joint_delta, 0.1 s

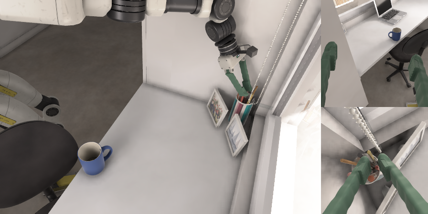R joints 110 19 -102 24 -62 -19 -22, 825 -527 201, 34 -46 -82, -88 -46 -10, 14. L joints 76 53 -22 130 -63 26 -111, 432 118 494, 0 -93 -37, -97 8 -21, 124. Torso joints 477. Camera 270 -1022 811, 28 63 -73, 93 -38 3

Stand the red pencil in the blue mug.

R486491499480517503492500 L499500500500500500500500
